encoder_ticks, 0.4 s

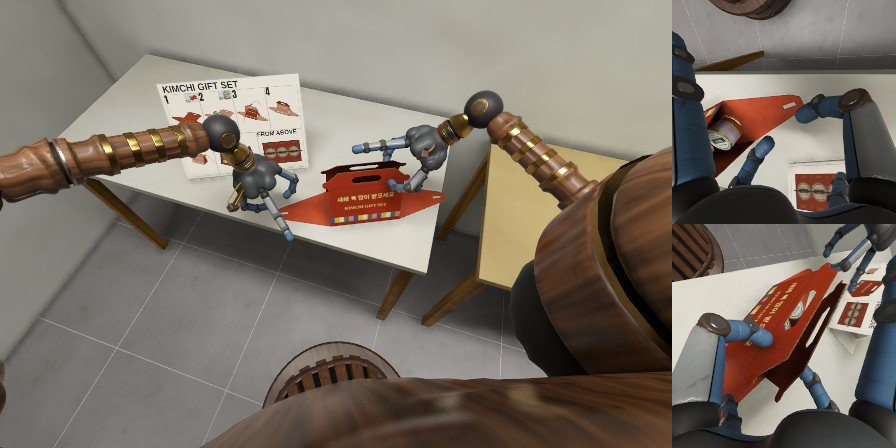R joints 89 56 -93 108 95 -76 26, 574 -327 943, 13 68 -72, 98 -19 0, 48, tips 0 -34 163, 146 0 157, 0 34 163, -142 0 161. L joints 29 80 -110 95 89 -59 -19, 631 -10 866, -9 -27 -96, -11 96 -26, 48, tips 0 34 163, 144 0 159, 0 -33 163, -145 0 159. Torso joints 394. Base. Camera 100 -23 1621, 47 -15 -87, -31 -95 0
3057,2688,987,3273,3134,1184,2342,48,0,-34,163,146,0,157,0,34,163,-142,0,161,2377,2957,798,3132,3062,1378,1828,48,0,34,163,144,0,159,0,-33,163,-145,0,159,394,0,0,2048

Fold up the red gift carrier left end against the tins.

3058,2688,986,3273,3133,1185,2342,48,0,-34,164,146,0,157,0,34,164,-146,0,157,2308,2956,744,3100,2980,1361,1763,48,0,34,163,147,0,156,0,-34,163,-146,0,158,395,0,0,2048
